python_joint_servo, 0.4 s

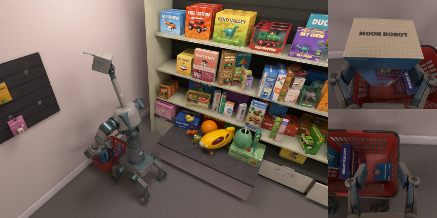R joints 69 38 -123 104 -12 -63 -63, 439 -176 403, 66 6 -75, 9 -100 0, 60. L joints 45 27 -93 94 -34 -68 -77, 474 69 430, 85 -7 -52, -8 -100 0, 92. Torso joints 146. Base. Camera -1070 1096 2153, 44 -68 -59, -84 -54 0
right.servo_j([1.210, 0.669, -2.148, 1.815, -0.216, -1.093, -1.102])
right.gripper.move(0.060)
left.servo_j([0.787, 0.478, -1.627, 1.649, -0.599, -1.190, -1.346])
left.gripper.move(0.092)
torso.move(0.146)
base.move(0.000, 0.000, 0.000)

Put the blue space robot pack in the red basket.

right.servo_j([1.204, 0.687, -2.137, 1.826, -0.225, -1.092, -1.112])
left.servo_j([0.724, 0.357, -1.640, 1.325, -0.707, -1.057, -1.181])
left.gripper.move(0.086)
